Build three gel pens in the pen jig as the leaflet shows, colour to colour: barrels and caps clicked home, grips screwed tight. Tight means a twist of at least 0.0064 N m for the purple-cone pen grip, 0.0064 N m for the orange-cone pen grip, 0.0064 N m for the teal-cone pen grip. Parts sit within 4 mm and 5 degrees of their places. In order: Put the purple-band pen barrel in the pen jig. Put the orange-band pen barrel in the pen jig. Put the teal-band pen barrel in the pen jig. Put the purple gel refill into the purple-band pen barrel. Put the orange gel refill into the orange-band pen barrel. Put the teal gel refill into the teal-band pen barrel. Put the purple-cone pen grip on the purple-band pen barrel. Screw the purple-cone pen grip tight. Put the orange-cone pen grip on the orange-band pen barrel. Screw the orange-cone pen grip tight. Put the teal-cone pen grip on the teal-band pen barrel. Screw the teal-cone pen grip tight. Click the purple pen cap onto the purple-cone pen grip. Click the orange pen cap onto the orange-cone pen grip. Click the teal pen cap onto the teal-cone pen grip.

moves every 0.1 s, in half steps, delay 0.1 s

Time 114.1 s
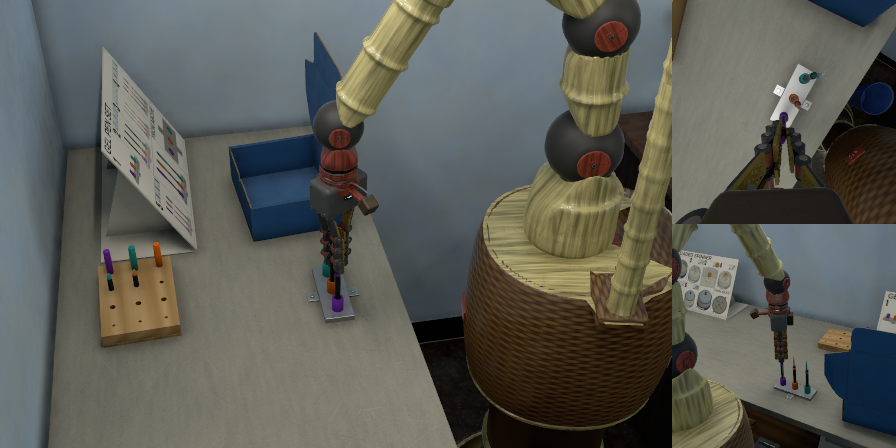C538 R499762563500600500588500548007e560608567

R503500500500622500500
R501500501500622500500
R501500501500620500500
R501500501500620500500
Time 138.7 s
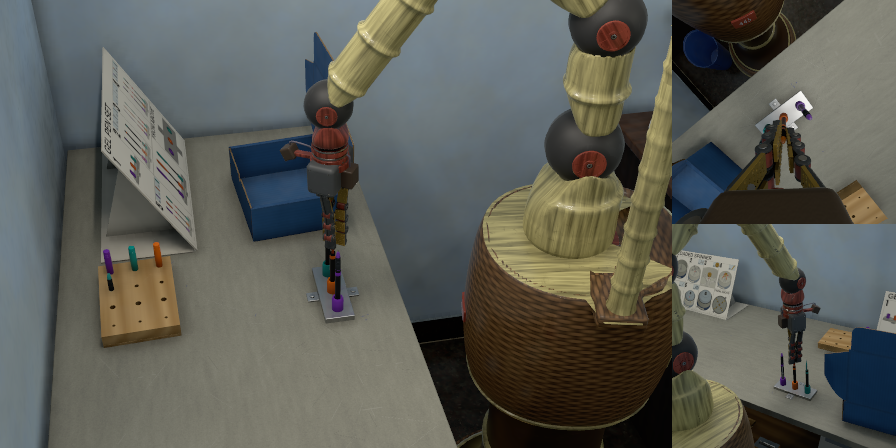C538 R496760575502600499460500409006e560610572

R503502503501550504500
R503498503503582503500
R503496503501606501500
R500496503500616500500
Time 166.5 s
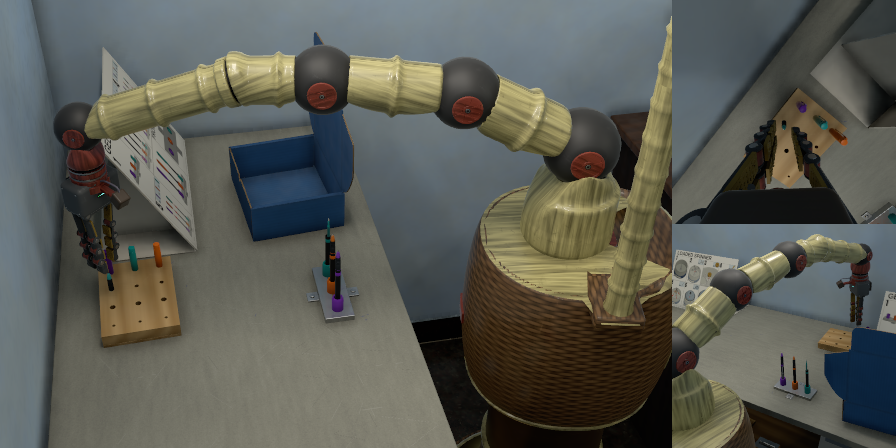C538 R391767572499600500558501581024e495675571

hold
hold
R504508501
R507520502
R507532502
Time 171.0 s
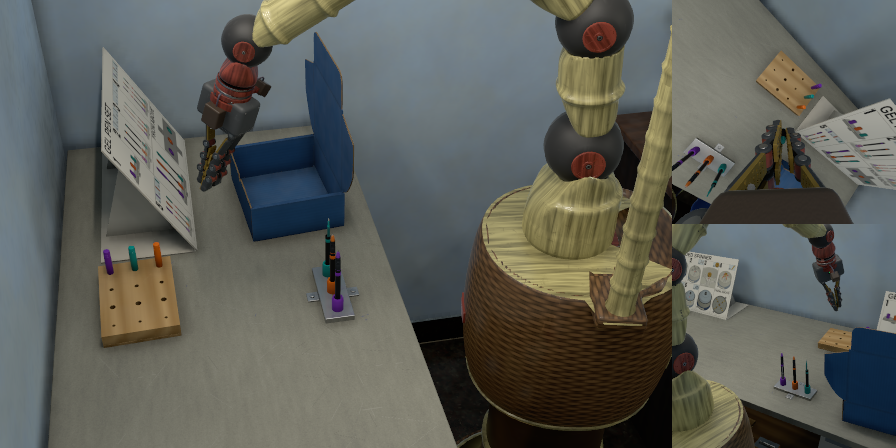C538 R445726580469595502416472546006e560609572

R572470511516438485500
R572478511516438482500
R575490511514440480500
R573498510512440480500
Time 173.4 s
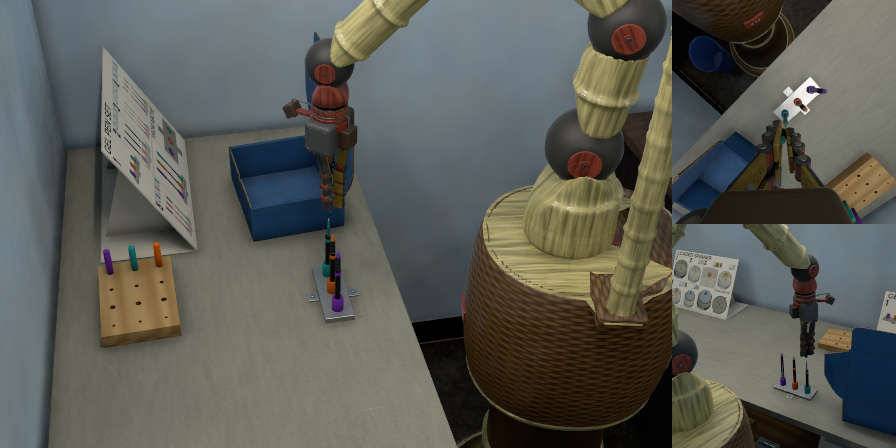C538 R495747588500600500450500414006e571608575

hold
hold
R501500501
R499504499501500501500
R500506497
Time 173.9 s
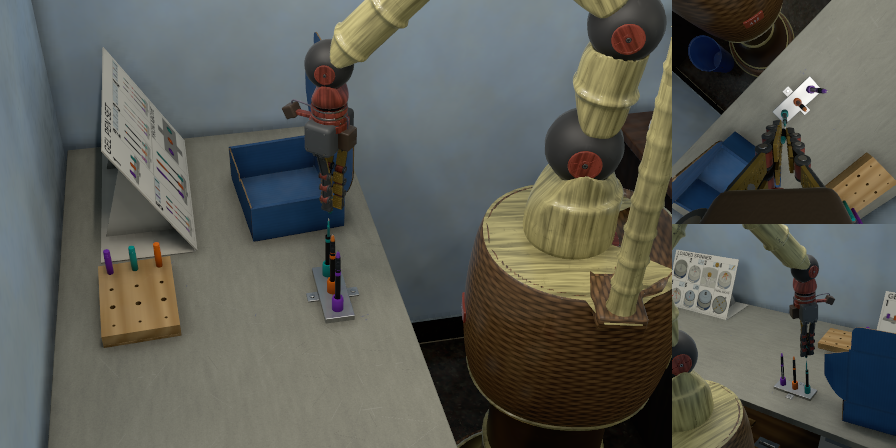C538 R494748588499600500450500414006e571608575

R500506497501500501500
R501506499
R500506500
R501506501
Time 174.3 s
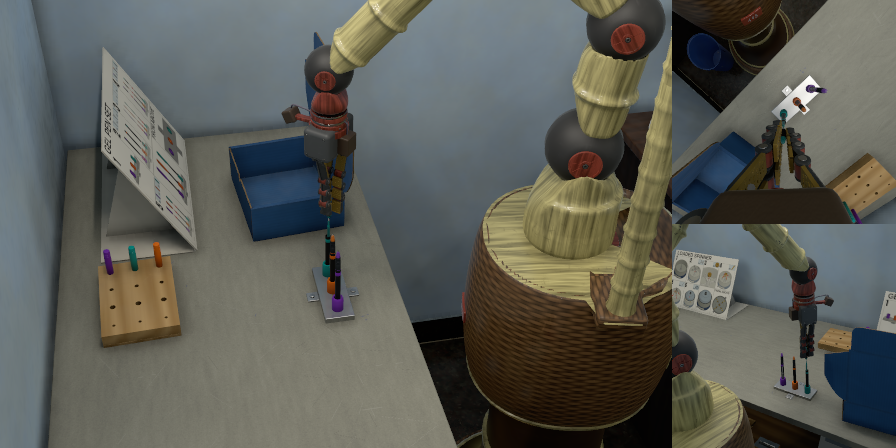C538 R494749587499600501450500414006e570609574

R501506501
Re486492503
hold
hold
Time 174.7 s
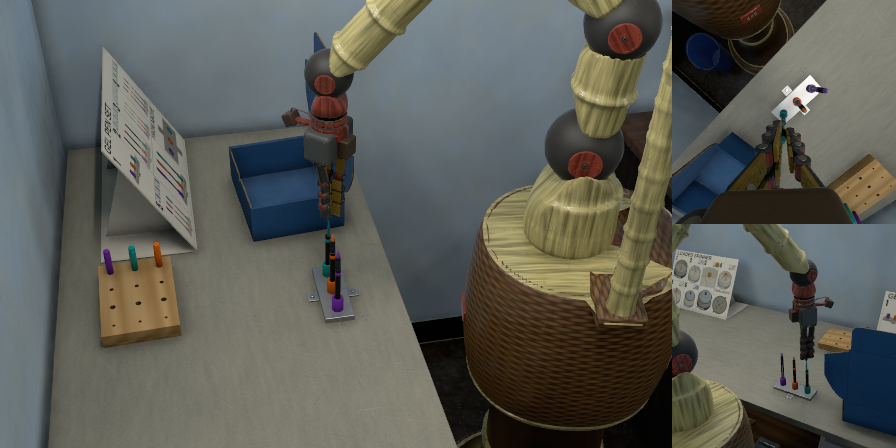C538 R494751587499600501450500414006e569608575

R501510501
R501522501
R501528501
R501526501
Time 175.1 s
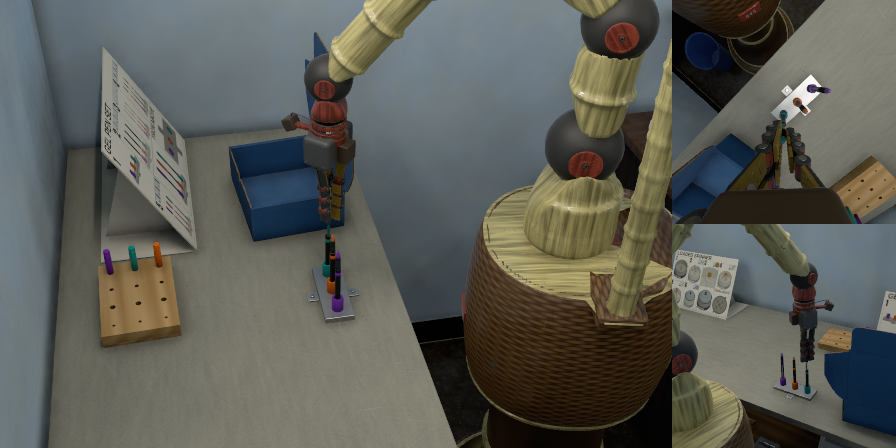C538 R494755587499600501450500414006e566610575

R504524501
R504522501
R503518500
R501514501501504501500
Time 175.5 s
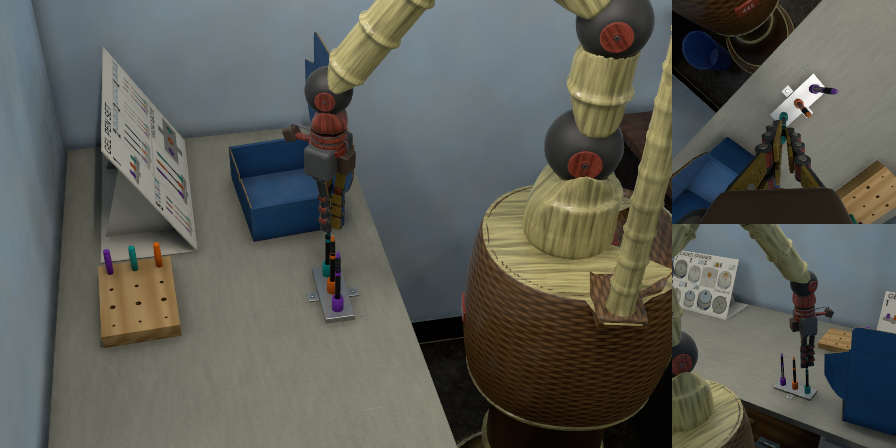C538 R494760587499600501450500414006e562612576

R500506503500524500500
R500500503497550497500
R499502504497582497500
R500502503499606499500
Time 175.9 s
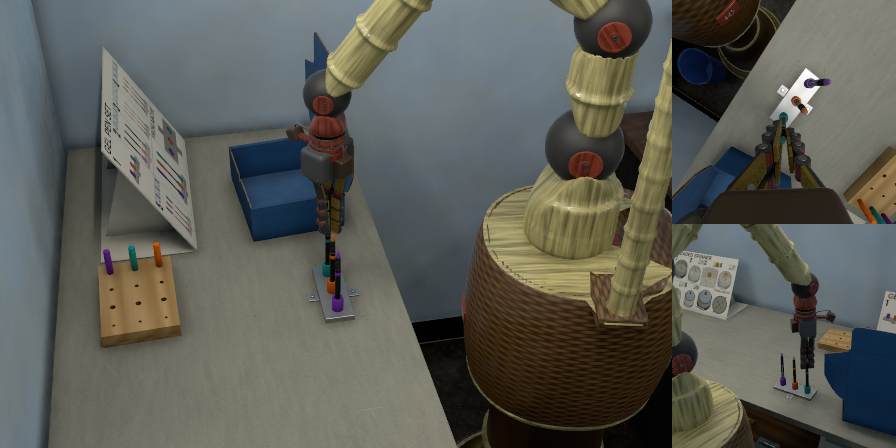C538 R493761588500600500424500435006e561613576

R501502501500618500500
R504502501500622500500
R504502501500622500500
R504502501500622500500
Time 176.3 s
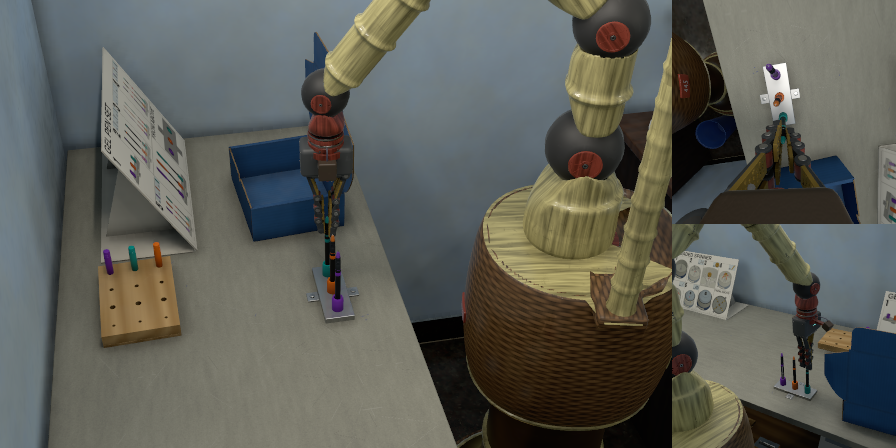C538 R493761588499600500401500515006e561613576

R504502501500622500500
R504502501499622499500
R504502501499622499500
R503502500500622500500
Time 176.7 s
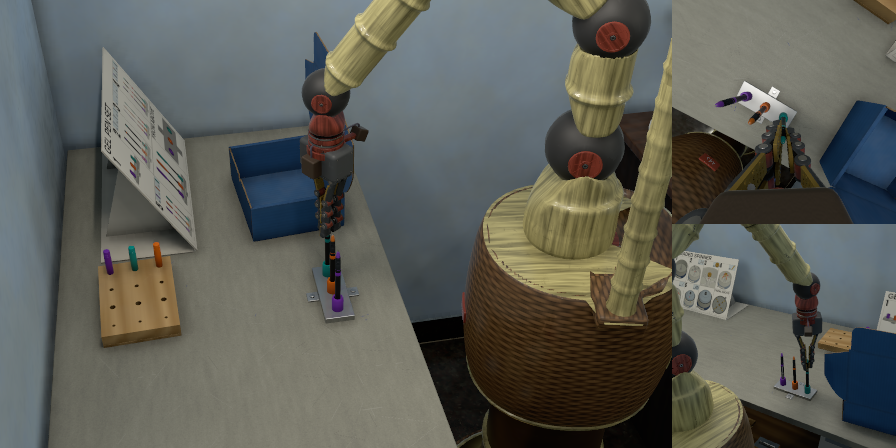C538 R493761588500600500447500585006e561613577

R504502499500622500500
R504502499500622500500
R503502500500622500500
R503502500500622500500
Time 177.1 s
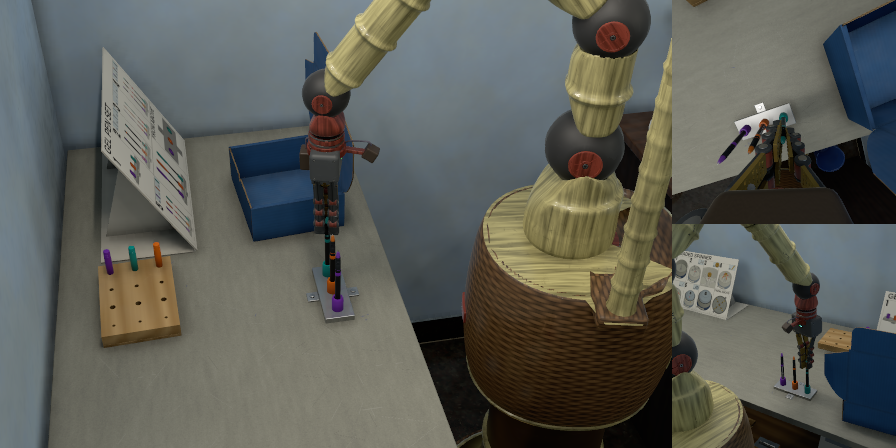C538 R493761588500600500531500595006e561613576

R503502500499622501500
R503502500499622501500
R504502499500622500500
R503502500500622500500
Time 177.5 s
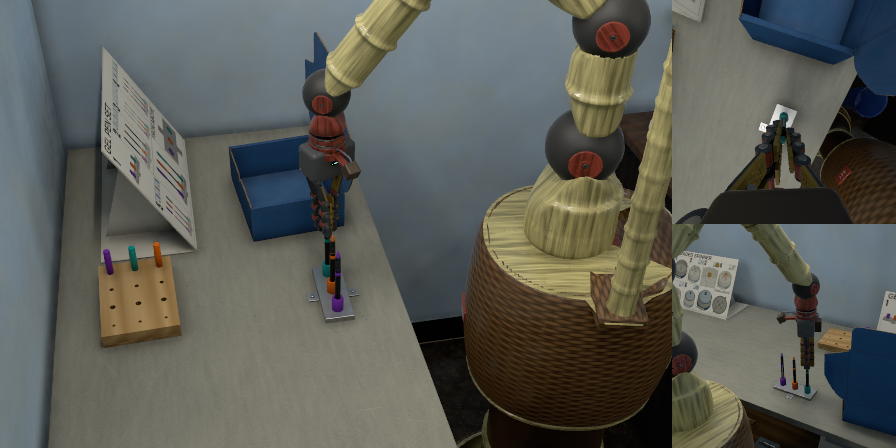C538 R494761588500600500593500538006e561613576

R503502500500622500500
R503502500499622501500
R503502500500622500500
R501502499500622500500
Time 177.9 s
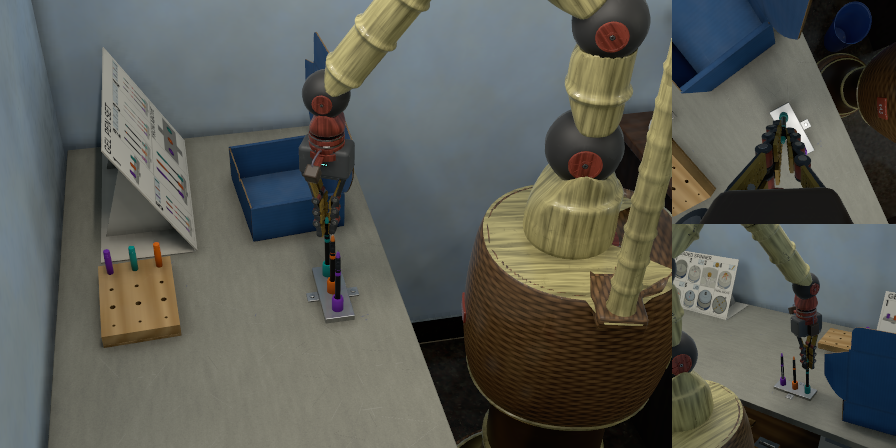C538 R494761588500600500589500454006e561613576

R501502499500622500500
R501500499500618500500
R503500500500598500500
R501502501500572500500
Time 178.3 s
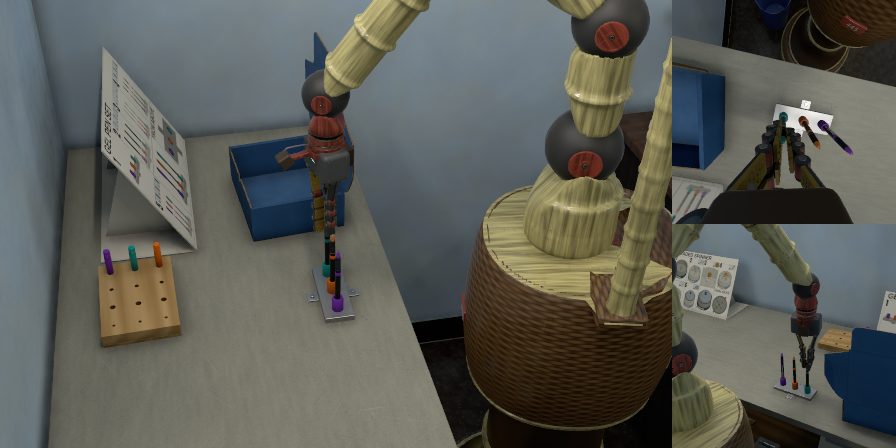C538 R493761588500600500528500404006e560613576

R501500501500540500500
R503500500500516500500
hold
hold
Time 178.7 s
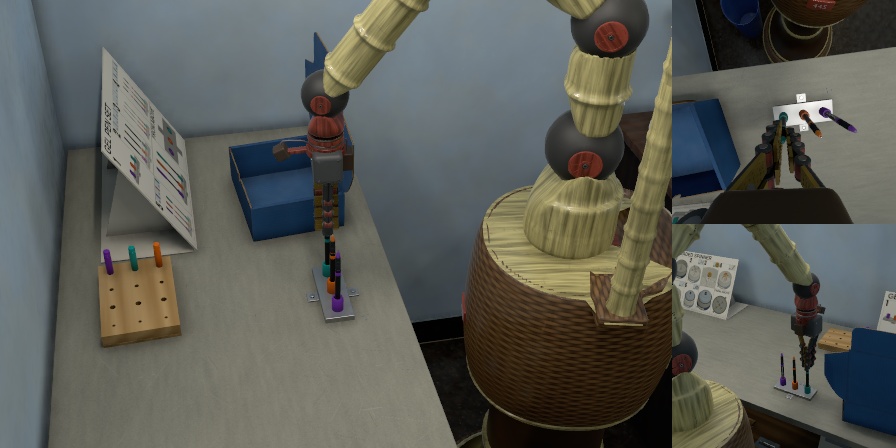C538 R493761588500600500511500401006e560613576

R503498500
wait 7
R501496501500500500511
hold
hold
hold
hold
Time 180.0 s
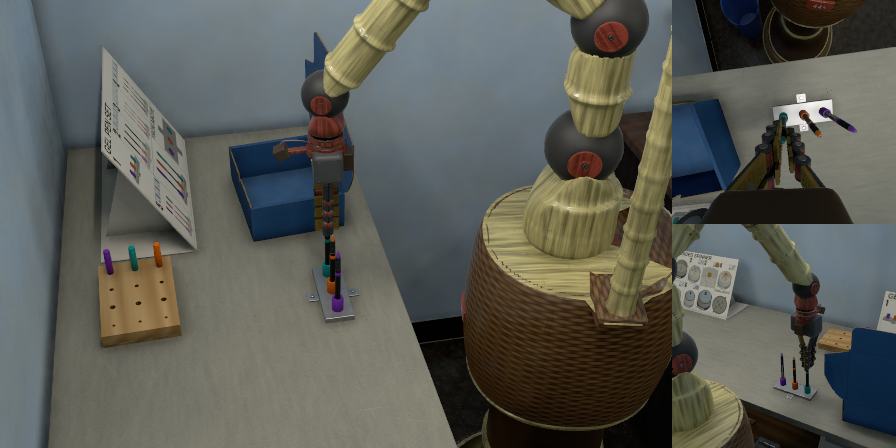C538 R493761588500600500511500401008e560612576

hold
hold
R503500500499486501500
R503500500499462501500
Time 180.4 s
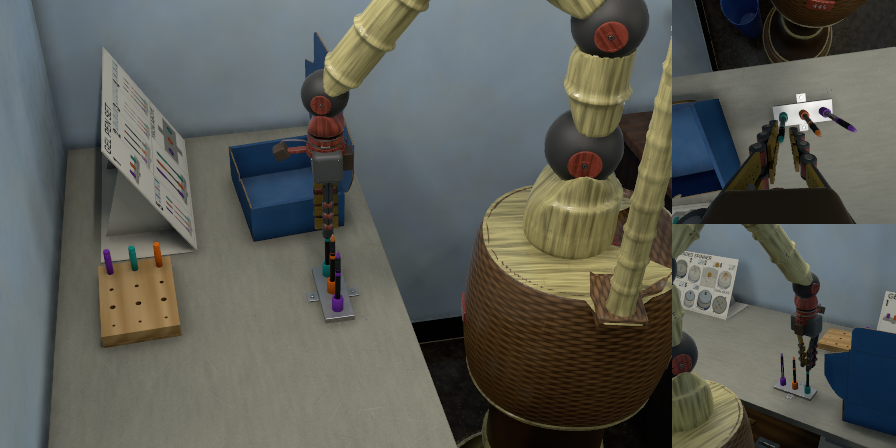C538 R493761588500600500512500401017e560613576

R504498501500430500500
R503498503501402501500
R503498503500386500500
R504498501500380500500
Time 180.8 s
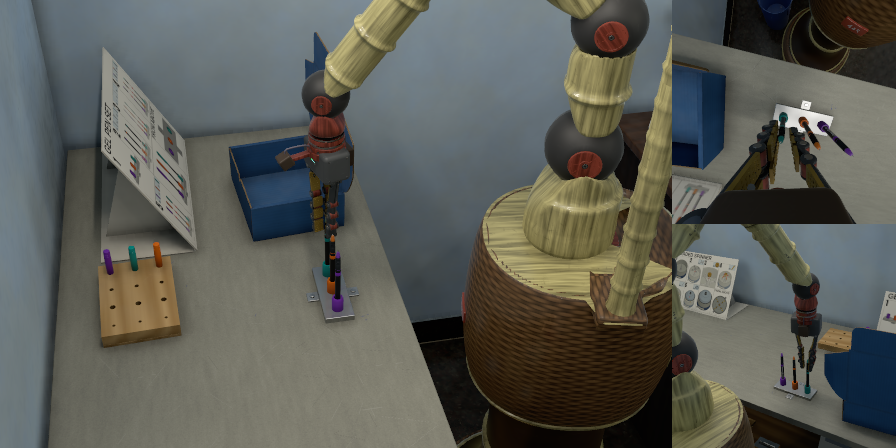C538 R493761588500600500562500422017e560613576

R503496500499378501500
R503496500499380501500
R503496503500380500500
R503498503500380500500
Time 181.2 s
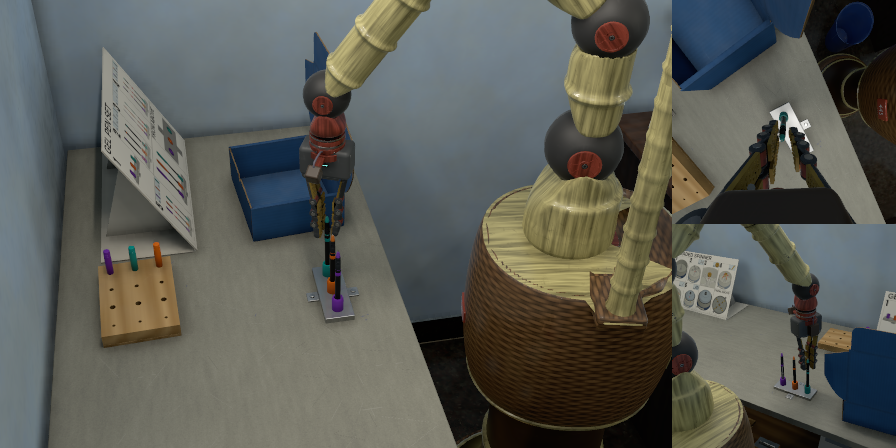C538 R494761588500600500600500497017e561612576

R501498501500378500500
R501498501500378500500
R501496501500380500500
R501496501500380500500
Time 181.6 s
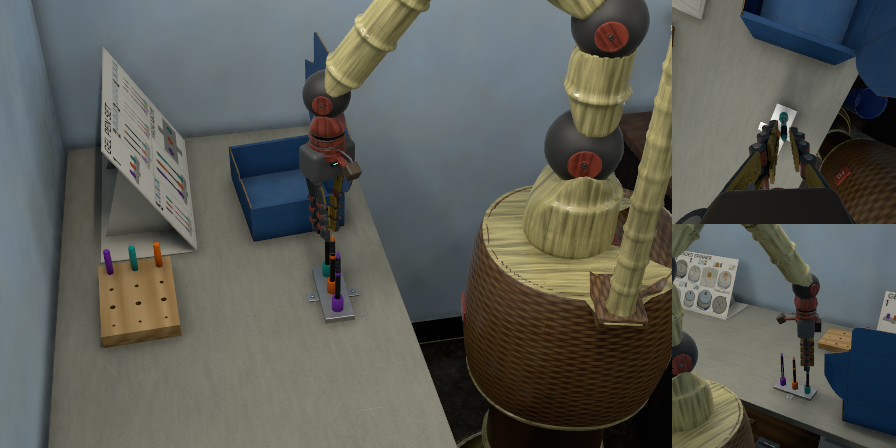C538 R494761588500600500567500575017e561613576

R501496501499380501500
R501498501499380501500
R501498501500380500500
R500498500500378500500
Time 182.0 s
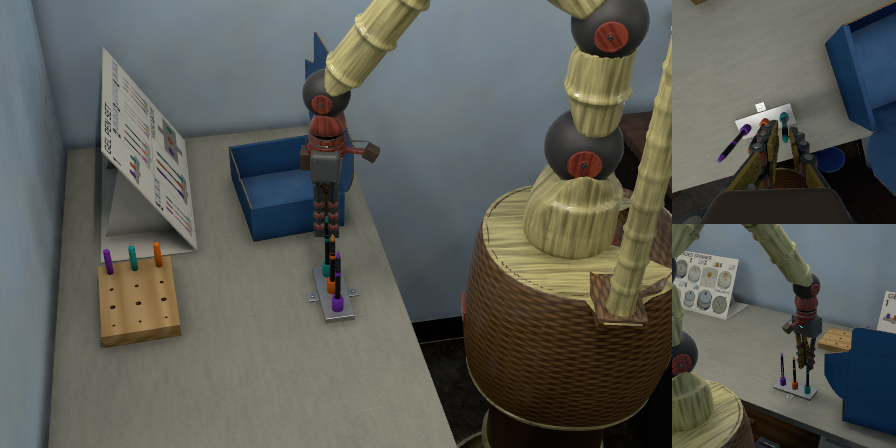C538 R493761588500600499487501599017e560613577

R500498500500378500500
R500496500500380500500
R503496500500380503500
R503496500499380501500
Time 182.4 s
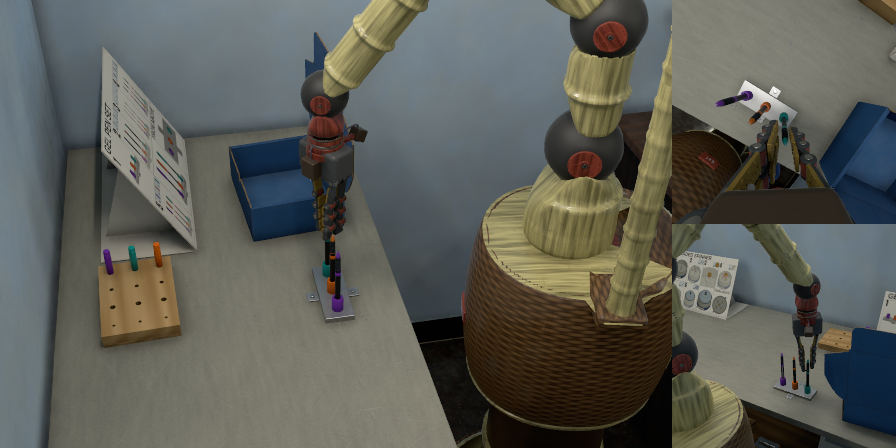C538 R493761588500600500416500554017e560613577

R503498500500394500500
R500498500500418500490
R500498500500450500500
R501496501500478500500
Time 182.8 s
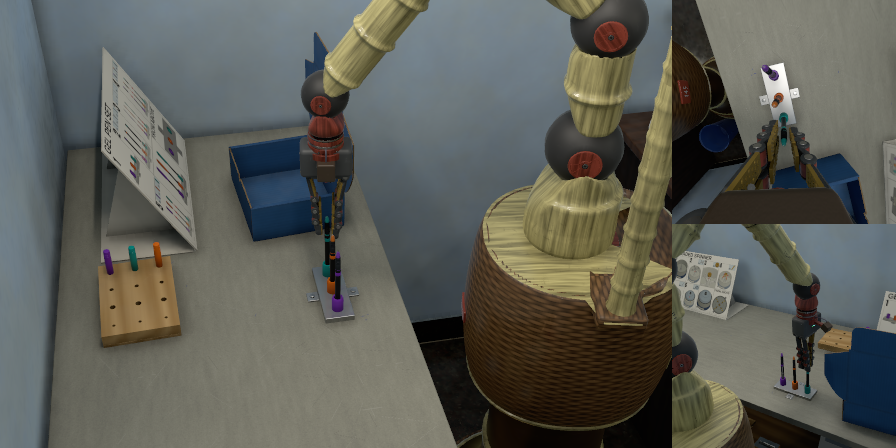C538 R493761588500600500401500488017e560613577

hold
hold
R503498500
hold
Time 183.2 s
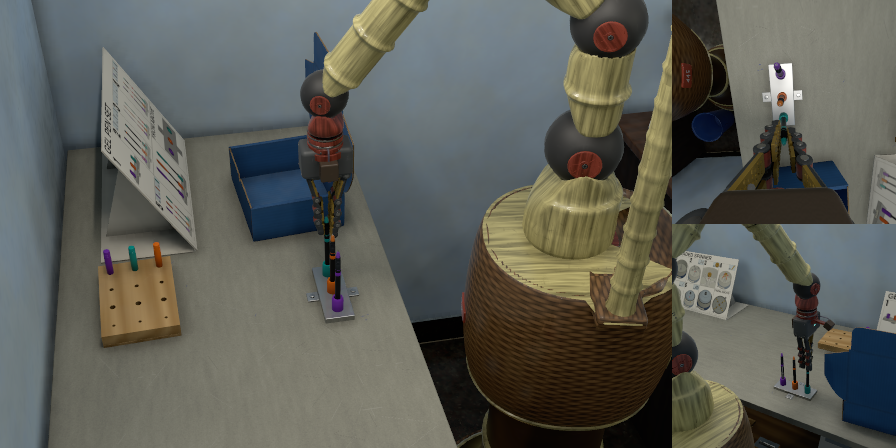C538 R493761588500600500401500483009e560613576

R503498500499516501500
R501498501500538500500
R503500503500570500500
R503500503500598500500
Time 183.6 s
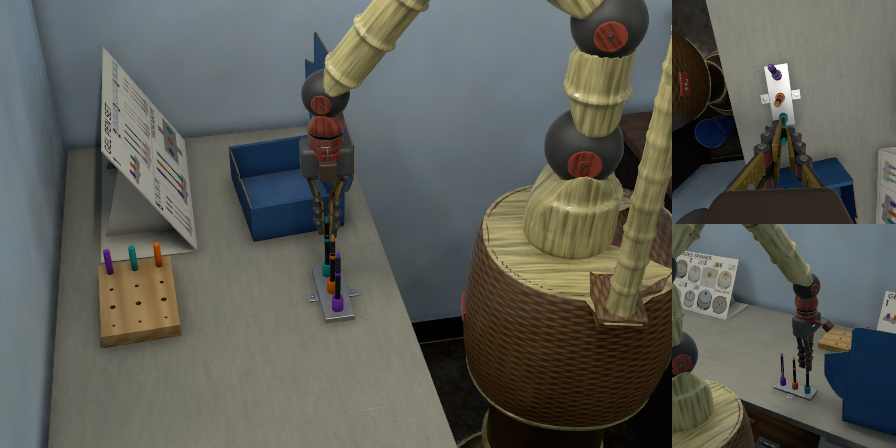C538 R493761588500600500400500501008e560613577

R504502501500616500500
R504502501500620500500
R504502501500620500500
R504502501500620500500
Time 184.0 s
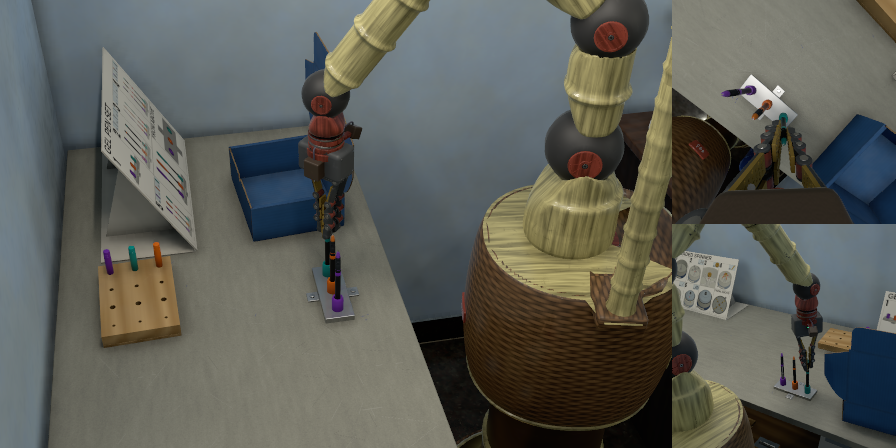C538 R493761588499600500432500574008e560613577

R504502501499622499500
R506502500499622499500
R504502499499622499500
R504502499500620500500
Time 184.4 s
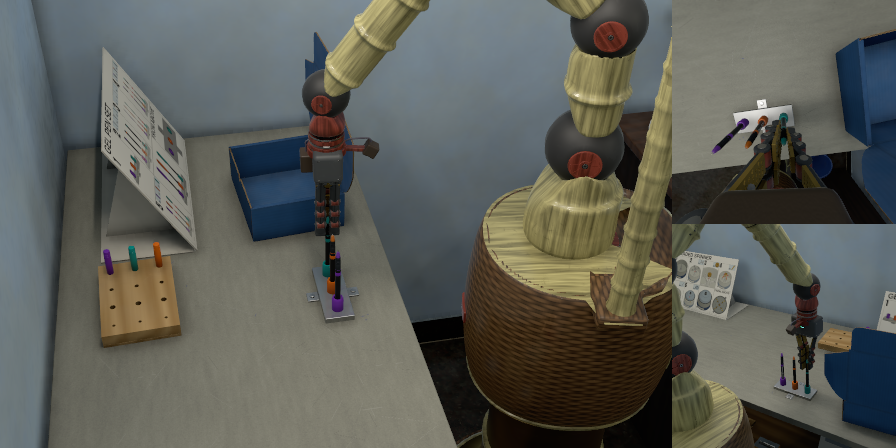C538 R493761588500600500513500599008e560613577

R504502499500620500500
R504500499500622500500
R504500499499622499500
R504502499499622499500
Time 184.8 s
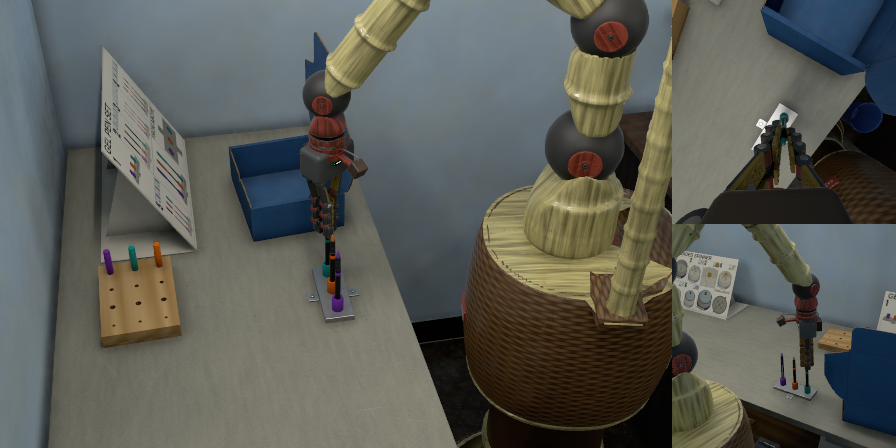C538 R493761588500600500584500554008e560612577

R503500500500620500500
R503500500500620500500
R501500499500622500500
R501500499500622500500
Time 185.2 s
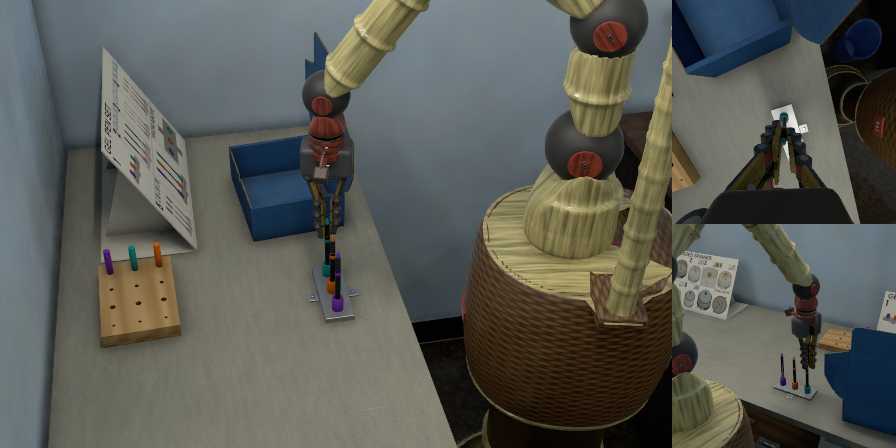C538 R493761588500600500596500471008e560613577

R501500499500620500500
R503500500500620500500
R503500500500606500500
R503500500500582500500
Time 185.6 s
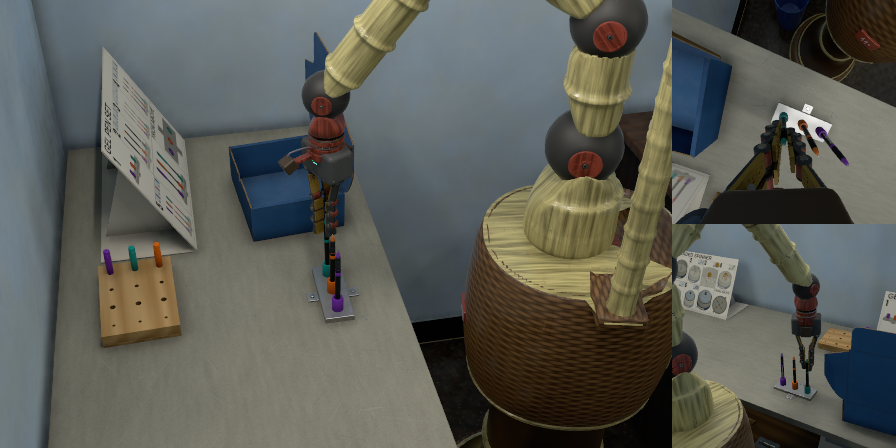C538 R493761588500600500541500409008e560612577

R503500500500552500500
hold
R503500500500506500500
hold
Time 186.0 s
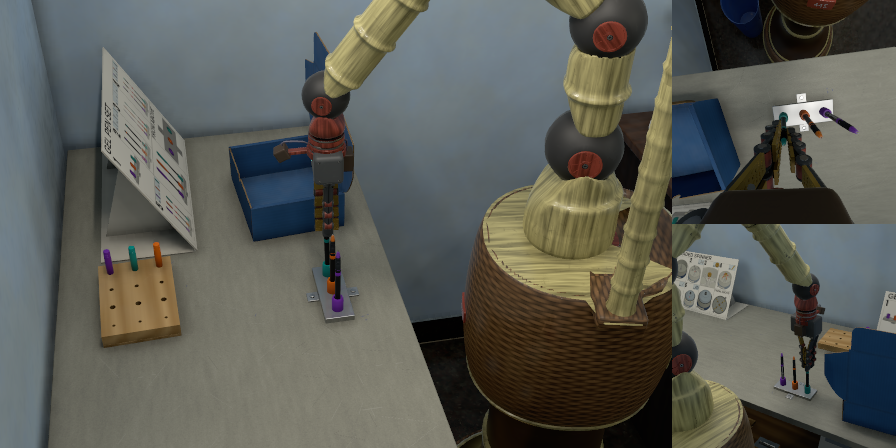C538 R493761588500600500511500401008e560612576

hold
R503500500500498500509
hold
hold
hold
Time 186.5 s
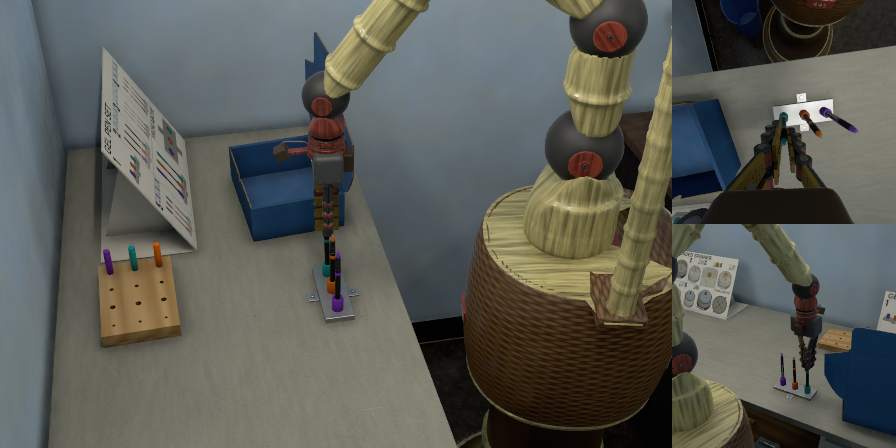C538 R493762588500600500510500401011e560613576

hold
hold
hold
R501496501499486501500
R501496501499462501500
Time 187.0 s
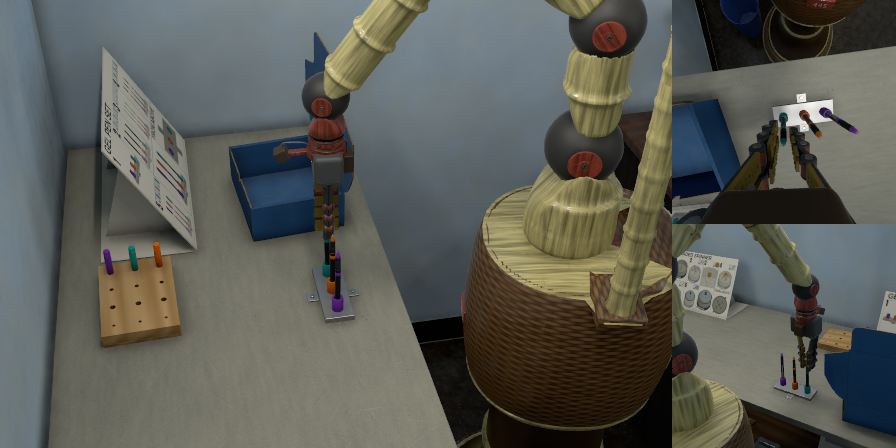C538 R493762588500600500512500401017e560613576

R503496500500430500500
R504496501500402500500
R504496501500386500500
R503496503500380500500
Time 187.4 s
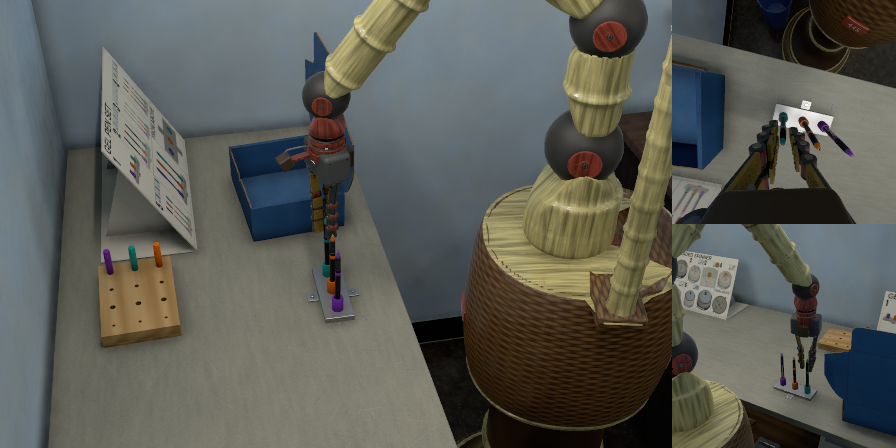C538 R493762588500600500562500422017e560612577

R501496501500378500500
R501498501499378501500
R501498501499380501500
R503498503500380500500
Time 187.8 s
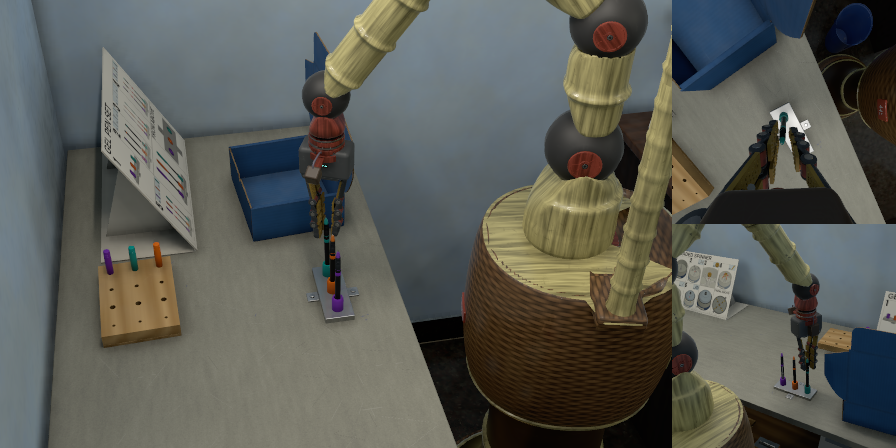C538 R493762588500600500600500497017e560612577

R503496503500380500500
R501498501500380500500
R501498501500380500500
R501498501500378500500
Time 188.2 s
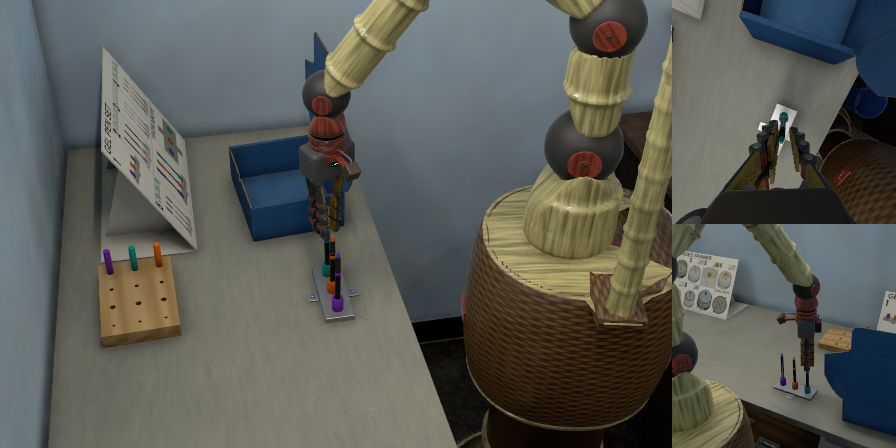C538 R493762588500600500567500574017e560613577

R501496501499378501500
R501496501499380501500
R501496501500380500500
R500498500500380500500
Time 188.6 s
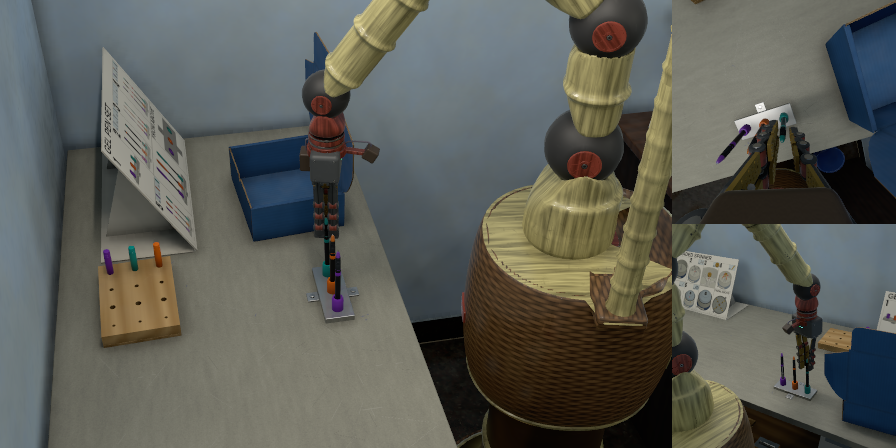C538 R493761588500600499487501599017e560613577

R501498499500380500500
R501498499499380501500
R503496500500378503500
R501496501500378503500
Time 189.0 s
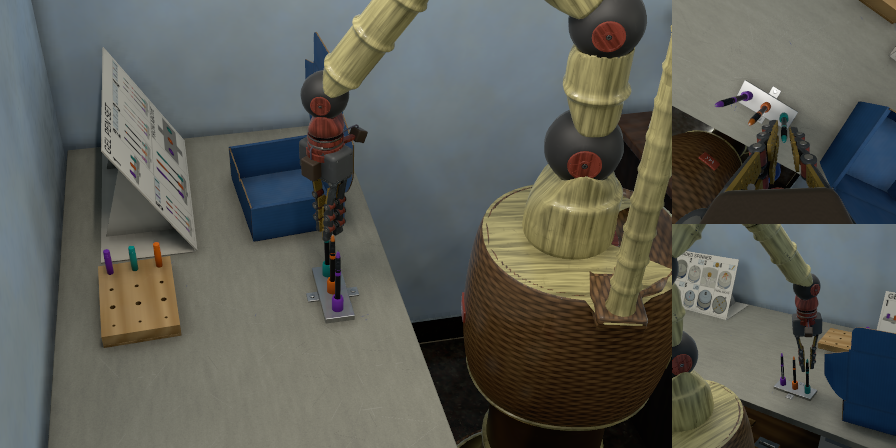C538 R493762588500600499416500554017e560613577

R503496500500394500500
R501498499500418500490
R500498500500450500500
R501498501500478500500
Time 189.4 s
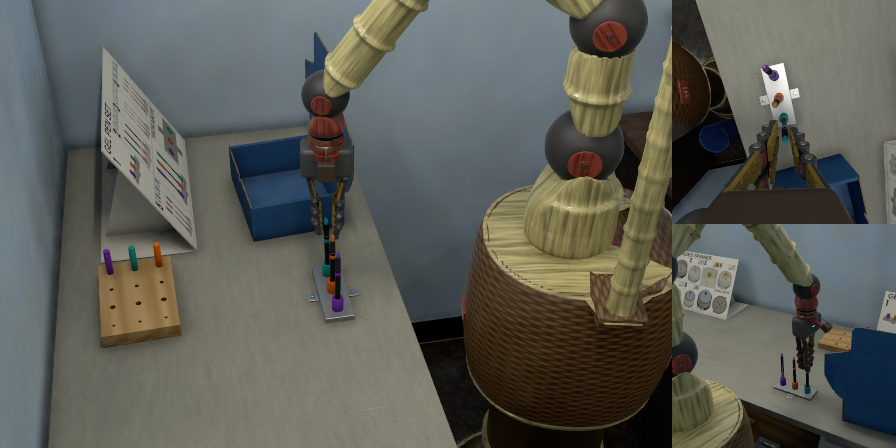C538 R493762588500600500401500488017e560613577

hold
hold
hold
hold
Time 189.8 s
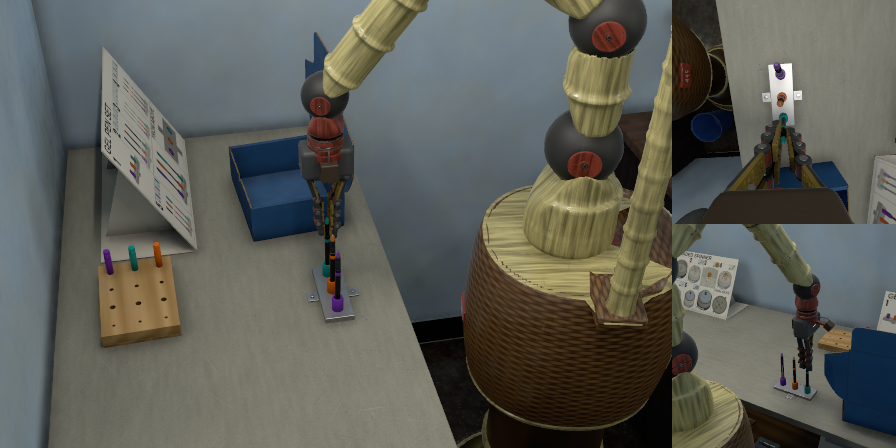C538 R493762588500600500402500483007e560613577

R503496500500516500500
R503498500500540500500
R501498501500570500500
R503500503500598500500
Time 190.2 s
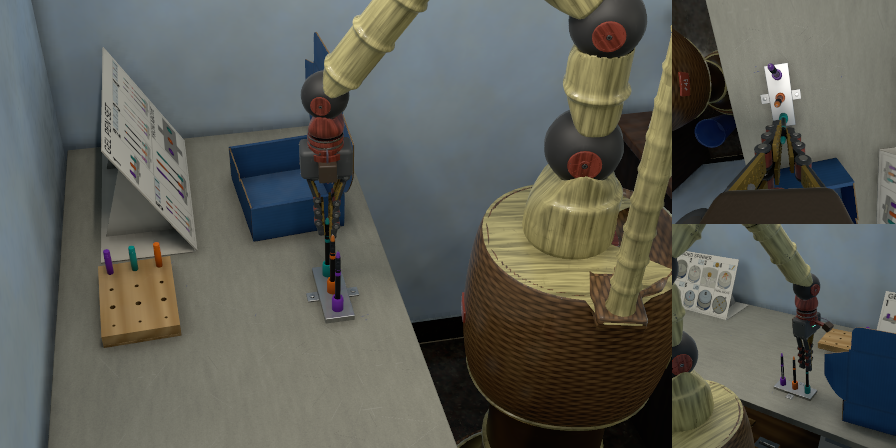C538 R493762588500600500400500502007e560613577

R503500503500614500500
R504500501500620500500
R503500500500620500500
R503500500500620500500
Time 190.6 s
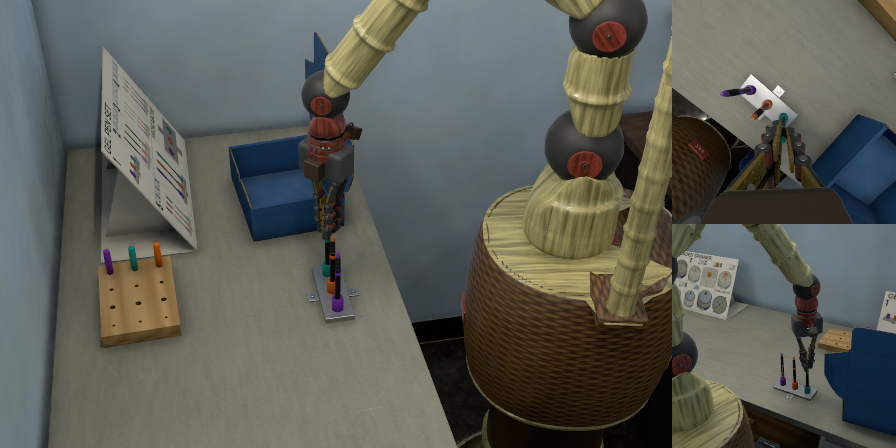C538 R493762588499600500433500574007e560613577

R503500500500620500500
R504500501499620499500
R503500500499622499500
R503500500500622500500
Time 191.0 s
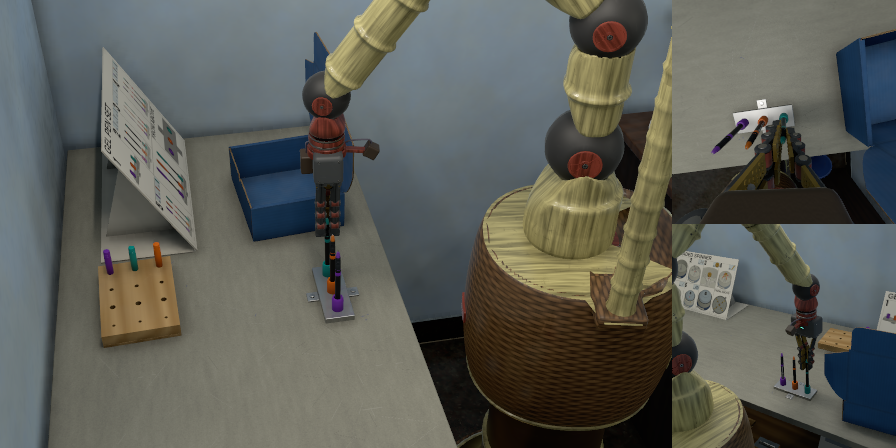C538 R493762588500600500512500599007e560613577

R503500500500620500500
R504500499500620500500
R504500499500620500500
R503500500500620500500
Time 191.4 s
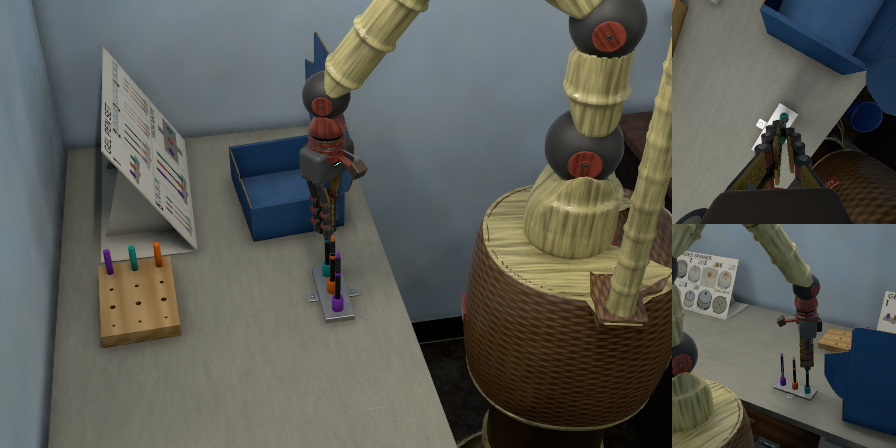C538 R493762588500600500584500554007e560613577

R503500500500620500500
R503500500500622500500
R503500500500622500500
R503500500500620500500
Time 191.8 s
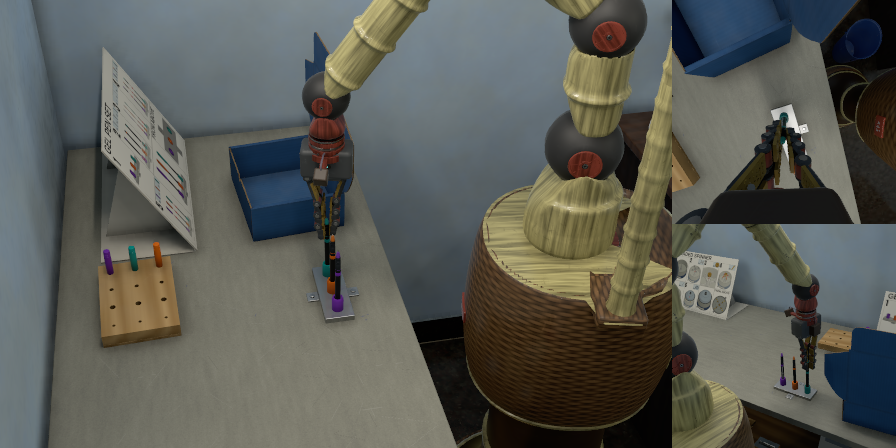C538 R493762588500600500596500471007e560613577

R503500500500620500500
R503500500500620500500
R503500500500606500500
R503500500500582500500
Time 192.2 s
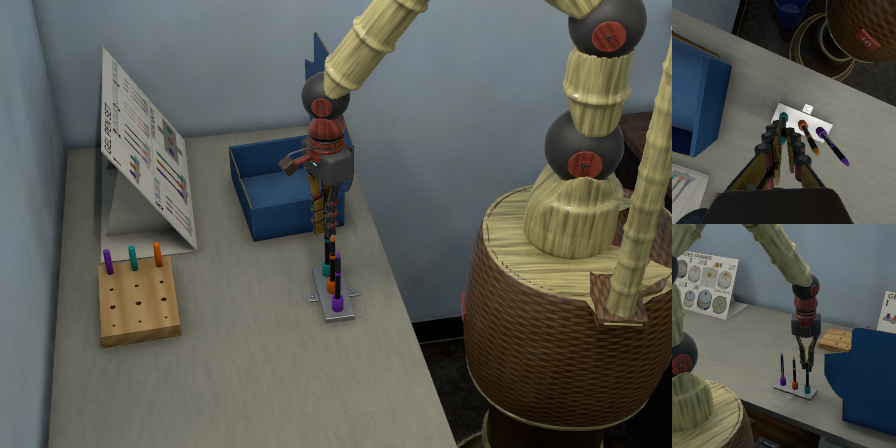C538 R493762588500600500541500409007e559613577

R503500500500552500500
hold
hold
R503500500499500501510
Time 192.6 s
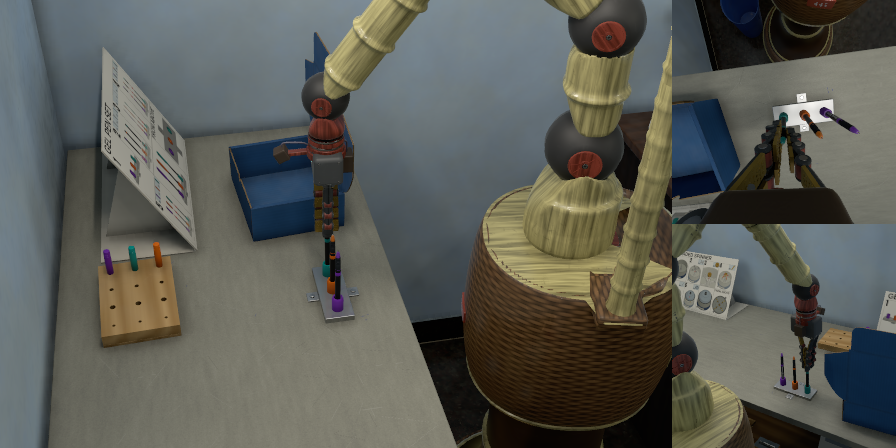C538 R493762588500600500510500401007e559613576

hold
hold
hold
hold
